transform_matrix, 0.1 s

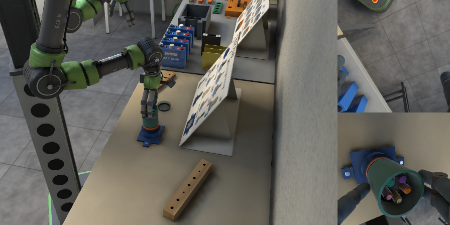R 257 -197 959, -20 -35 -91, -45 -79 41, 65, tips 0 -42 145, 12 40 147, -12 40 147. L 272 420 1042, 0 0 -100, -51 86 0, 126, tips 0 75 145, 12 -74 147, -12 -74 147. Base. Camera 35 -1206 1802, 22 74 -64, 96 -28 0
right matrix: 0.870 -0.450 -0.202 0.257 -0.493 -0.794 -0.355 -0.197 -0.001 0.408 -0.913 0.959; gripper: 0.065; thumb: 0.000 -0.042 0.145; index: 0.012 0.040 0.147; middle: -0.012 0.040 0.147
left matrix: -0.863 -0.506 -0.001 0.272 -0.506 0.863 0.000 0.420 0.001 0.000 -1.000 1.042; gripper: 0.126; thumb: 0.000 0.075 0.145; index: 0.012 -0.074 0.147; middle: -0.012 -0.074 0.147
base: 0.000 0.000 0.000

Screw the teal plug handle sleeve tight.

right matrix: 0.998 0.065 0.027 0.255 0.070 -0.910 -0.408 -0.196 -0.002 0.409 -0.913 0.959; gripper: 0.078; thumb: 0.000 -0.048 0.145; index: 0.012 0.047 0.147; middle: -0.012 0.047 0.147
left matrix: -0.863 -0.506 -0.002 0.272 -0.506 0.863 0.000 0.420 0.001 0.001 -1.000 1.042
